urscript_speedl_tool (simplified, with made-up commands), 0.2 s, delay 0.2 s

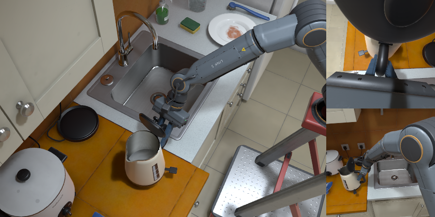R -10 1126 609, -31 87 -38, -77 0 64, 24. Camera 2189, 1 83 56, 100 -1 0

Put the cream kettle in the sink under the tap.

speedl(in_tool([-0.168, 0.128, -0.105, -0.32, 0.01, 0.56]), a=5)
rq_move(254)
